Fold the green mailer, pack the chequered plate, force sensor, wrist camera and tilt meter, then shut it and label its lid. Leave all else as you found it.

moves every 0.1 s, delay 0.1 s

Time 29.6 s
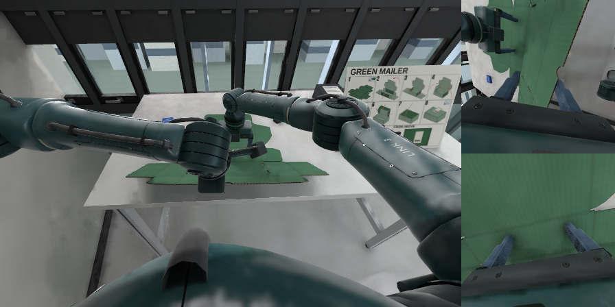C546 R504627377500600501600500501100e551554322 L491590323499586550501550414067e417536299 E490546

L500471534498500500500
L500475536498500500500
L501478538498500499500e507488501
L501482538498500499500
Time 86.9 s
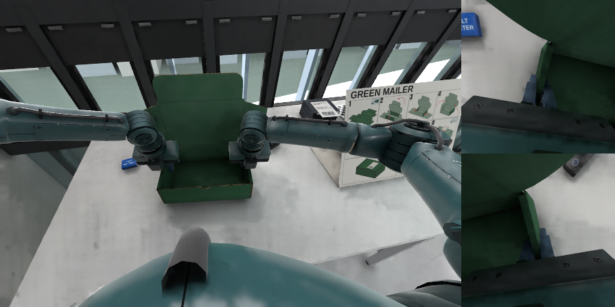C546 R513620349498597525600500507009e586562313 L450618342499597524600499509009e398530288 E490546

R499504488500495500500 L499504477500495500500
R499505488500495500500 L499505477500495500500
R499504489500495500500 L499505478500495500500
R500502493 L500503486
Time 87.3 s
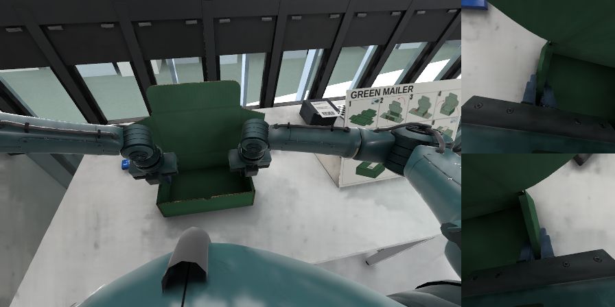C546 R513622344496597525599500515009e587563312 L450620333497597525599499516009e395530285 E490546

R500501498 Le502497501
hold
hold
R501499500500500500514 L499500500500500500514
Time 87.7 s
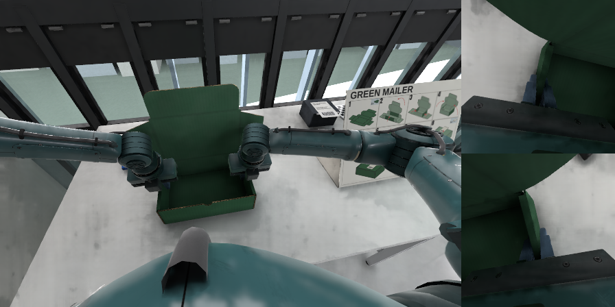C546 R512623342495597525598500517009e587564312 L450621329496597524598499519009e395529285 E490546

R501498500500500500518 L499499500500500500518
R500495500 L499496499
R499491498500500500526 L501491498500500500515
R500480494 L502480495
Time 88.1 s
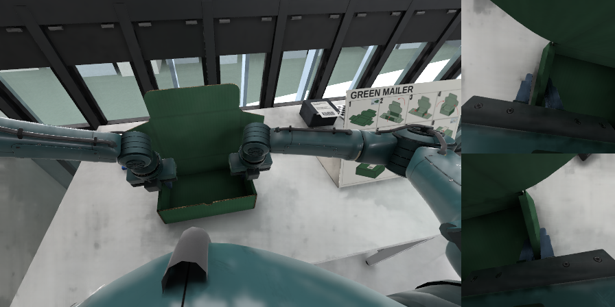C546 R513622342496597525598500517009e588563312 L449620329496597524598500519027e395529285 E490546

R502469491500500500528 L502470491500500500504
R503461486 L503461485
R503457481499500500512e505481503 L503458480e492475485
R500455480498500500500e500479506 L503459479e493476485
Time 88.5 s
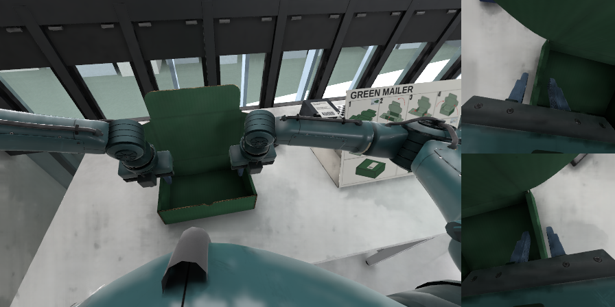C546 R513610338496597525598500517037e589559313 L450609325496597525598499519038e392523281 E490546

R494457481495500499500e491480509 L502466482e494481486
R480461487490500498500 L501480490
R469465493485500497500
R467470496484499497500e458475517 L500500500
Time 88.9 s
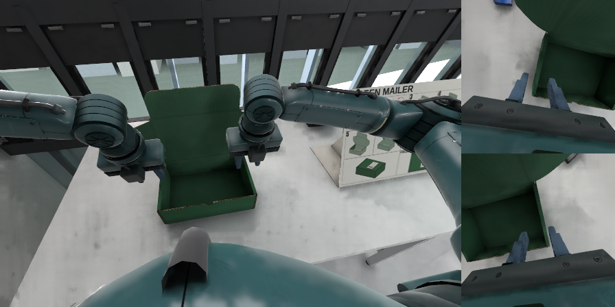C546 R510591331496598518598500517040e585550317 L451594318496597525598499519038e389514276 E490546

R472475496487499497500e466470512
R484485498493500499500e481478506
R494495499497500500500e494492501
hold
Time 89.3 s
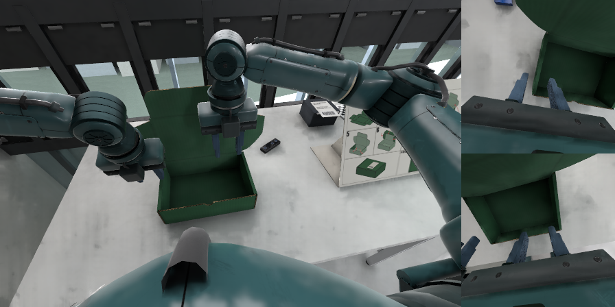C546 R499580329500600500598500518040e572540322 L451593318496597525598499519038e390514276 E490546

hold
L500502499 E498499
E484496
E457490
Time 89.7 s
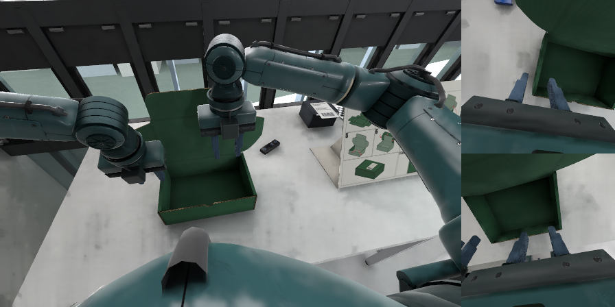C546 R498582329500600499598500518040e571541322 L451595318496597524598499519038e390515276 E490546

E424481
E392474
E368468
E355464
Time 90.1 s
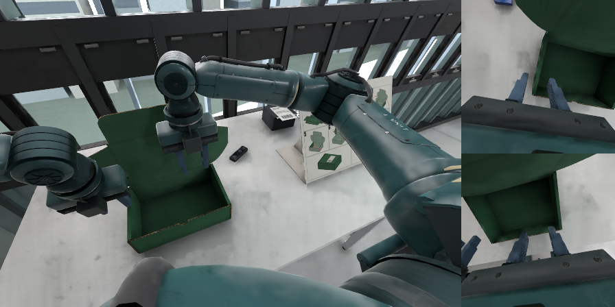C543 R473583324500600499590501543040e545543336 L430596301490597523590499544038e382516245 E475543

E354464
E366467
E389473
E421481
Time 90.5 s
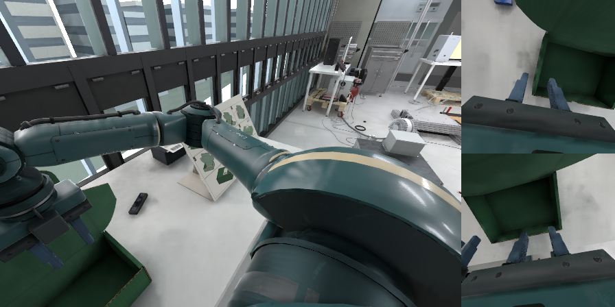C534 R423587289500600499549501587040e476546341 L402600246479597512548499588038e394519172 E440534

hold
hold
hold
hold
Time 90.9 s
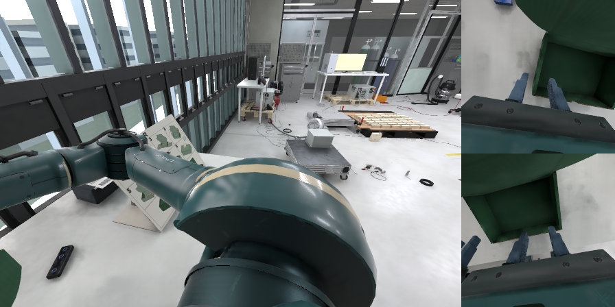C530 R410588266501600499524501597040e447547330 L400601219476597506523499597038e413521145 E424530

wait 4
B499499500
B498497501
B497496502
B497495503
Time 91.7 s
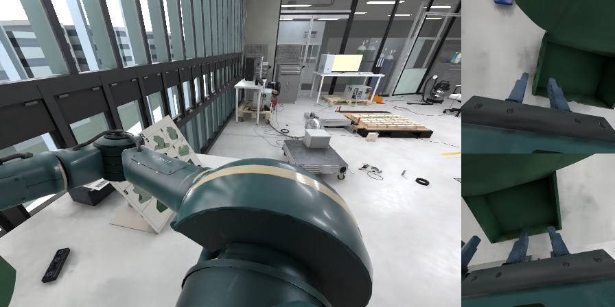C530 R410588266501600499523500597040e446547330 L400601218476597506522499597038e414521145 E424530

B496493503
B495491503
B494490504
B494489505
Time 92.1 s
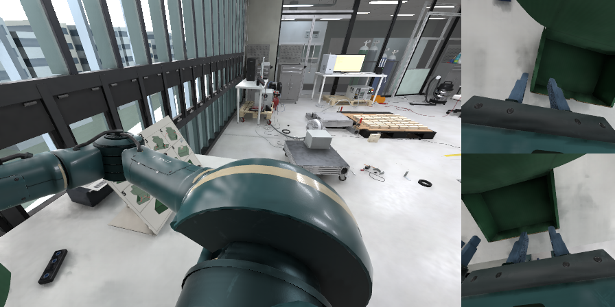C530 R410588266501600499523500597040e446547330 L400601218476597506522499597038e414521145 E424530

B493487506
B492485506
B491484506
B490483507
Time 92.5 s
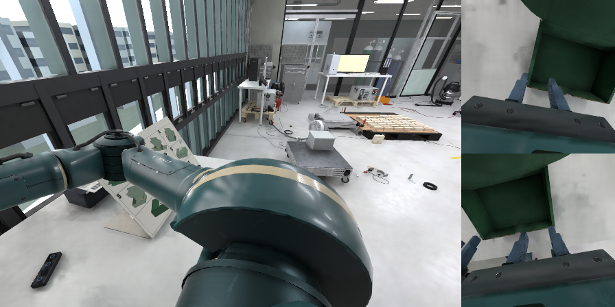C530 R410588266501600499523500597040e446547329 L400601218476597506522499597038e414521145 E424530

B490482508
B489480509
B488479509
B487478509
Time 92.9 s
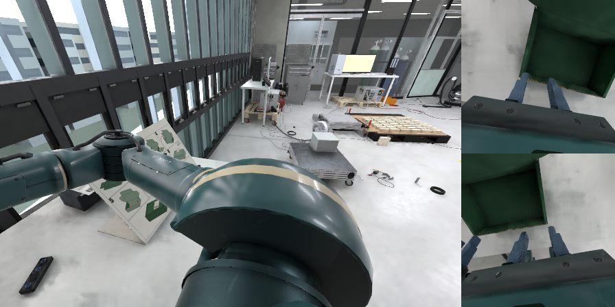C530 R410588266501600499523500597040e446547330 L400601218476597506522499597038e414521145 E424530

B487477509
B487475510
B486474511
B485472512
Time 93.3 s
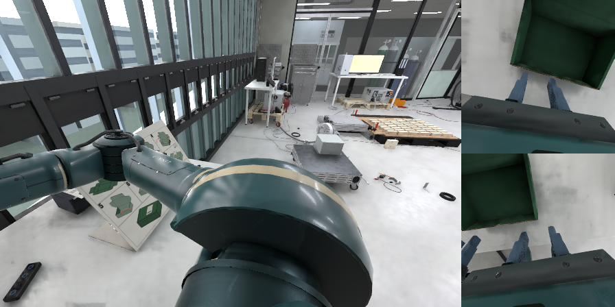C530 R410588266501600499523500597040e446547330 L400601218476597506522499597038e414521145 E424530

B484471512
B483471512
B483470513
B482468514
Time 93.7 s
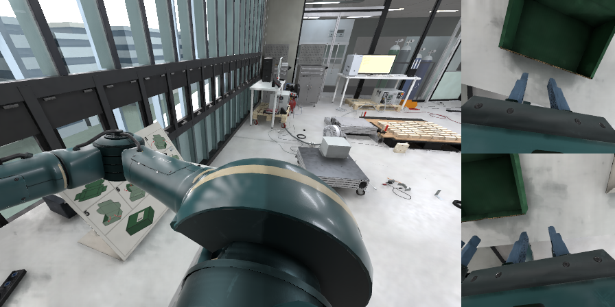C530 R410588266501600499523501597040e446547329 L400601218476597506522499597038e414521145 E424530

B482467514
B481466514
B481466514
B481465515
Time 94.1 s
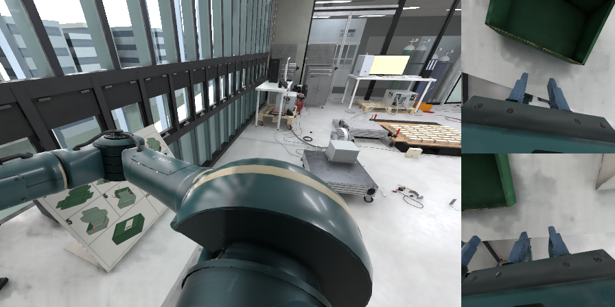C530 R410588266501600499523500597040e446547329 L400601218476597506522499597038e414521145 E424530

B480464515
B480463515
B479462516
B479461516
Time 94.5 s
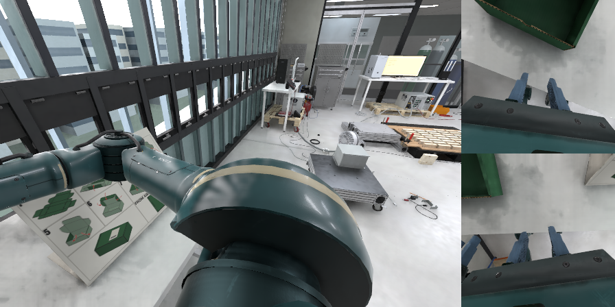C530 R410588266501600499523500597040e446547329 L400601218476597506522499597038e414521145 E424530

B479462516
B478461516
B478460517
B478459517
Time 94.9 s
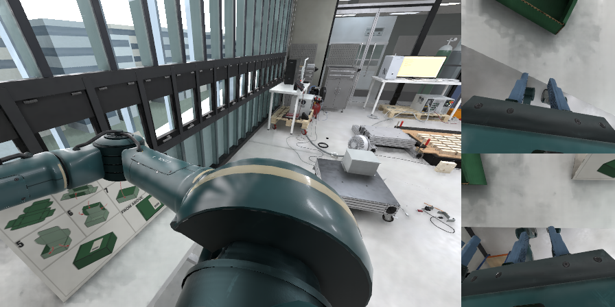C530 R410588266501600499523500597040e446547330 L400601218476597506522499597038e414521145 E424530

B478459517
B477459517
B477459518
B477458518
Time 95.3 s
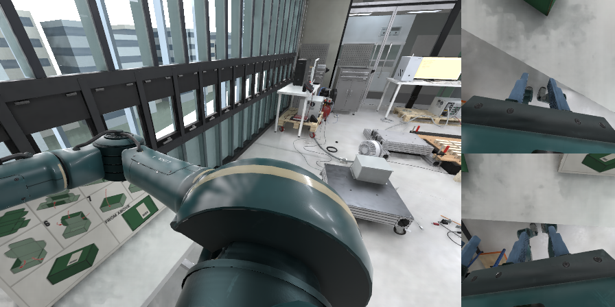C530 R410588266501600499523500597040e446547330 L400601218476597506522499597038e414521145 E424530

B477458518
B477458517
B477458518
B477458518
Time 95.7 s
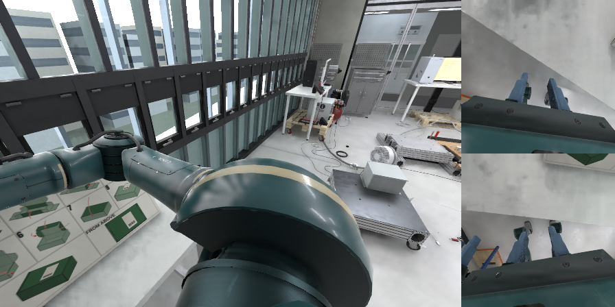C530 R410588266501600499523500597040e446547329 L400601218476597506522499597038e414521145 E424530

B477458517
B476458517
B476457518
B477458518
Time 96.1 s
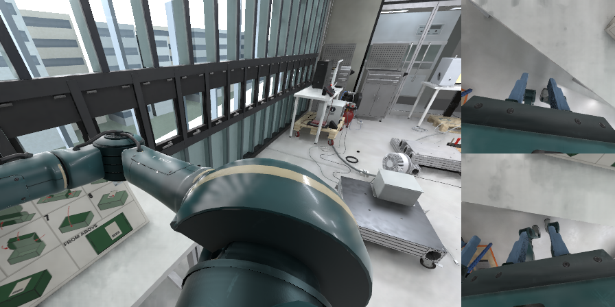C530 R410588266501600499523500597040e446547329 L400601218476597506522499597038e414521145 E424530

B478458517
B478459517
B477459517
B477459517
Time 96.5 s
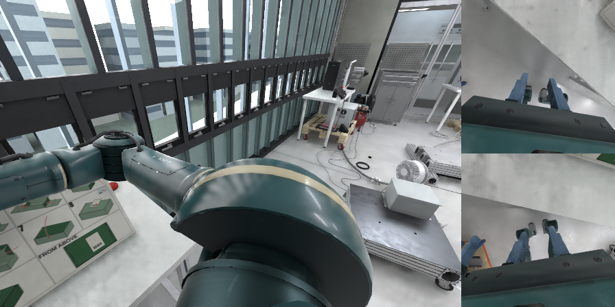C530 R410588266501600499523500597040e446547329 L400601218476597506522499597038e414521145 E424530

B478460517
B478460517
B478461517
B479461516
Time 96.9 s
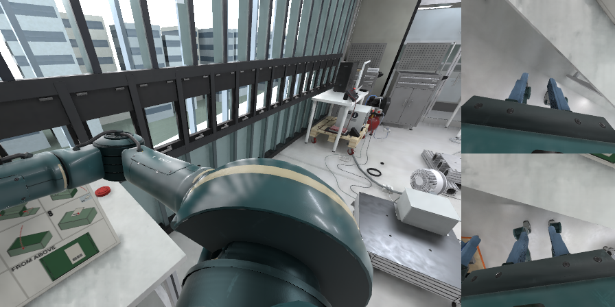C530 R410588266501600499523500597040e446547330 L400601218476597506522499597038e414521145 E424530

B479462516
B479462516
B480463515
B480464515
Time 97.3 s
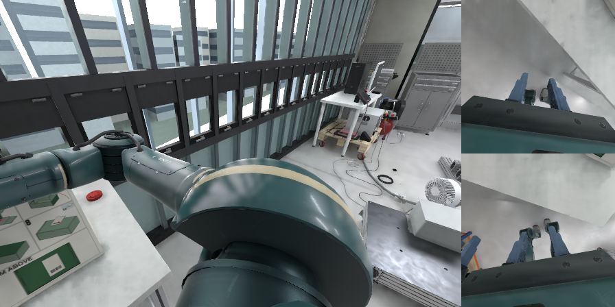C530 R410588266501600499523501597040e446547329 L400601218476597506522499597038e414521145 E424530

B481465515
B481466515
B481467514
B482468513
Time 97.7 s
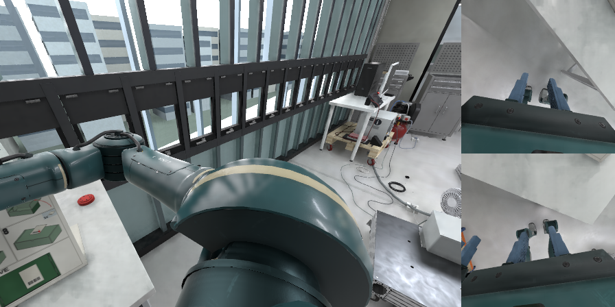C530 R410588266501600499523500597040e446547330 L400601218476597506522499597038e414521145 E424530

B483469513
B483469513
B484471512
B484472512
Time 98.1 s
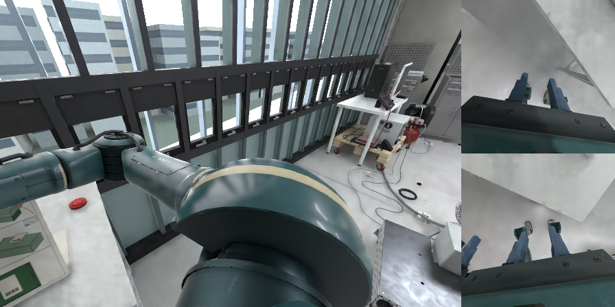C530 R410588266501600499523501597040e446547329 L400601218476597506522499597038e414521145 E424530

B485473511
B486474511
B487476510
B487477510
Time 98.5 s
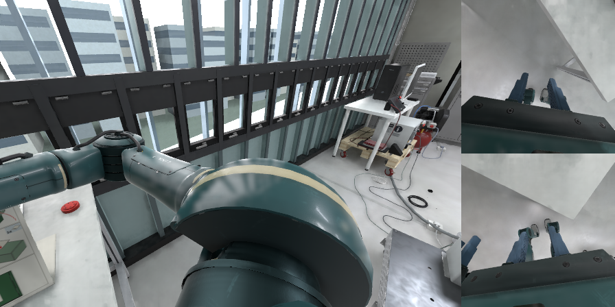C530 R410588266501600499523501597040e446547329 L400601218476597506522499597038e414521145 E424530

B487478509
B488479509
B489481508
B490482507
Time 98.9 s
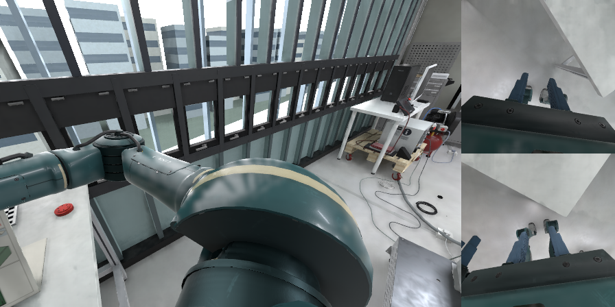C530 R410588266501600499523501597040e446547329 L400601218476597506522499597038e414521145 E424530

B491484507
B492485507
B493486506
B493487505
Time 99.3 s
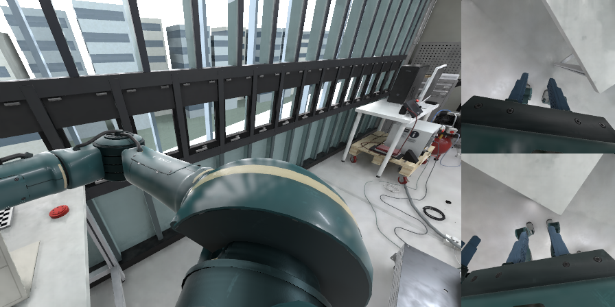C530 R410588266501600499523501597040e446547329 L400601218476597506522499597038e414521145 E424530

B493489504
B494491504
B496492503
B497493503
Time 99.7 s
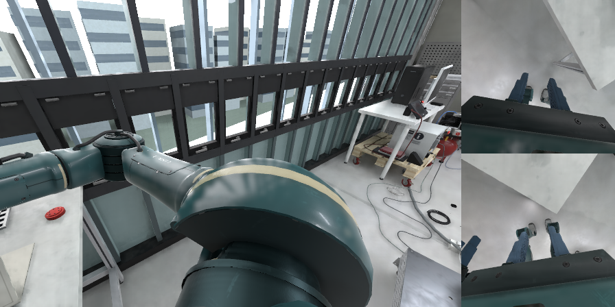C530 R410588266501600499523501597040e446547329 L400601218476597506522499597038e414521145 E424530

B497495502
B498497502
B499498501
hold
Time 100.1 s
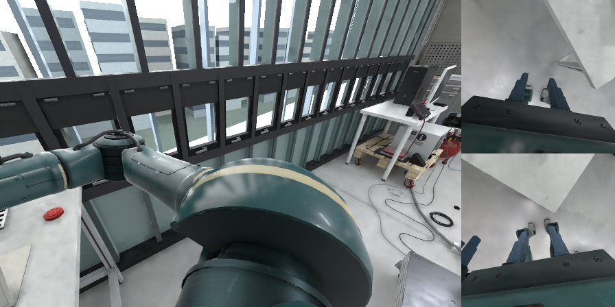C530 R410588266501600499523501597040e446547329 L400601218476597506522499597038e414521145 E424530

B500498502
B501495505
B501492508
B501489511
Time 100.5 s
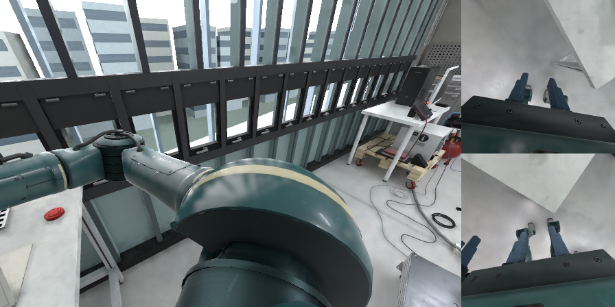C530 R410588266501600499523500597040e446547330 L400601218476597506522499597038e414521145 E424530

B502486514
B503483516
B503480519
B503477522
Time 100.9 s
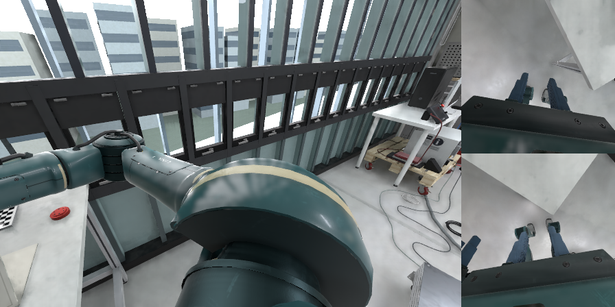C530 R410588266501600499523500597040e446547330 L400601218476597506522499597038e414521145 E424530

B503475524
B504473526
B505471529
B505469530
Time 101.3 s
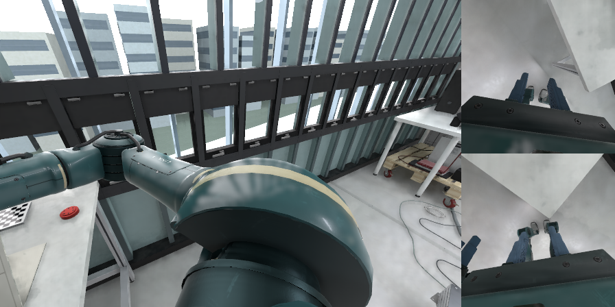C530 R410588266501600499523500597040e445547330 L400601218476597506522499597038e415521145 E424530

B505467532
B505465534
B506464535
B506462537
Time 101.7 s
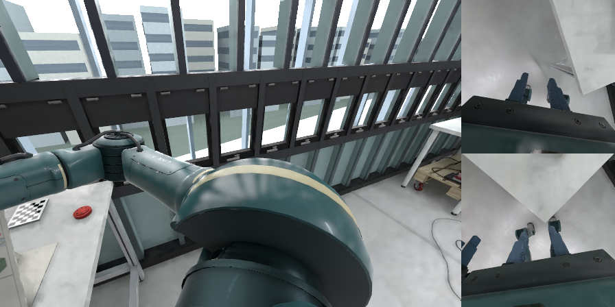C530 R410588266501600499523500597040e446547329 L400601218476597506522499597038e414521145 E424530

B506461538
B506461538
B507460539
B507460539
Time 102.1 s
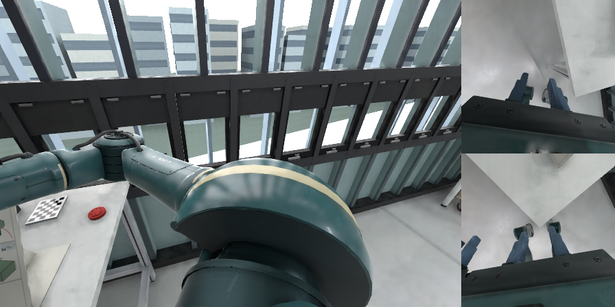C530 R410588266501600499523500597040e446547330 L400601218476597506522499597038e414521145 E424530

B507460539
B507460539
B506461539
B506461538
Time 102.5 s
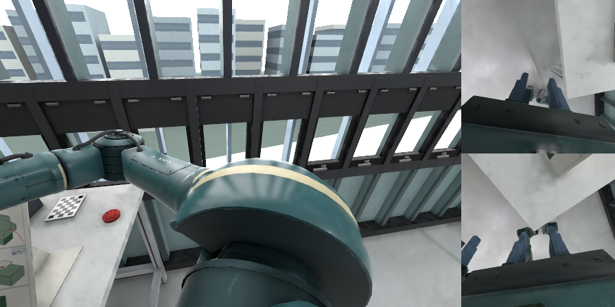C530 R410588266501600499523500597040e446547329 L400601218476597506522499597038e414521145 E424530

B506462537
B506463536
B506465534
B506466533
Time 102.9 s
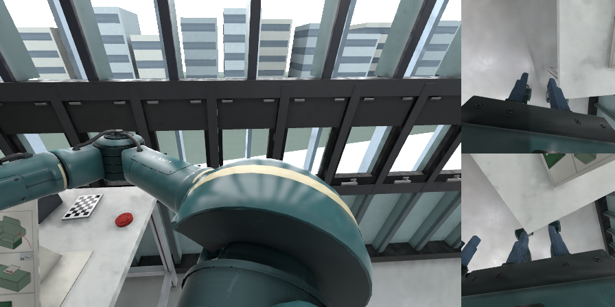C530 R410588266501600499523501597040e446547329 L400601218476597506522499597038e414521145 E424530

B505468532
B504469530
B504471528
B504474525
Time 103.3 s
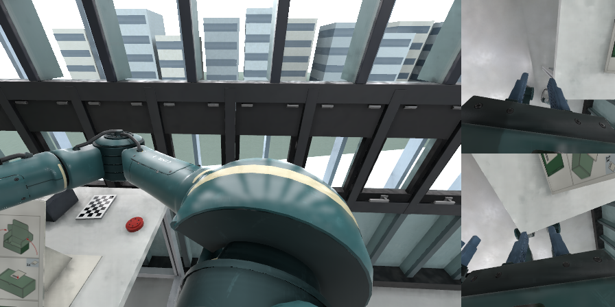C530 R410588266501600499523500597040e446547330 L400601218476597506522499597038e414521145 E424530

B504477523
B503479521
B503481519
B502484515
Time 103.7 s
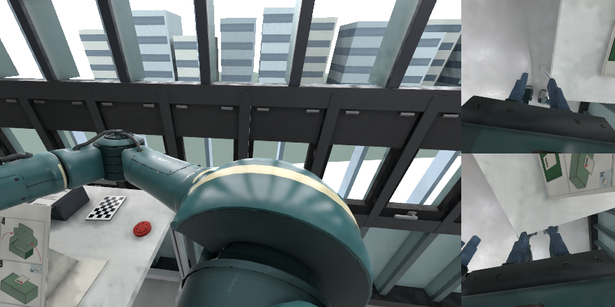C530 R410588266501600499523501597040e445547330 L400601218476597506522499597038e414521145 E424530

B502487513
B501490510
B501493507
B501496504
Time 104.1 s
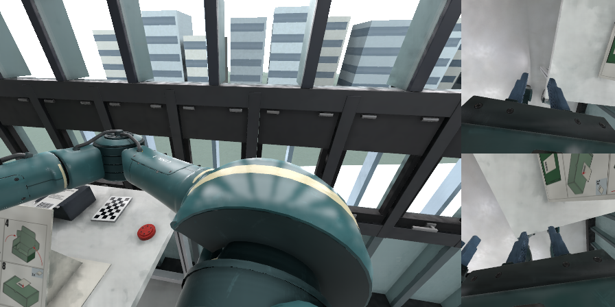C530 R410588266501600499523501597040e446547329 L400601218476597506522499597038e414521145 E424530

hold
hold
hold
hold
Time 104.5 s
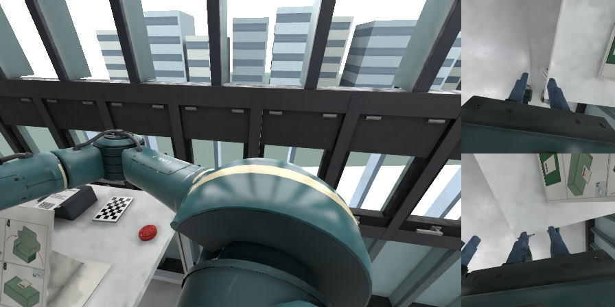C530 R410588266501600499523501597040e446547330 L400601218476597506522499597038e414521145 E424530

hold
E505501
E526506
E558515
E591524
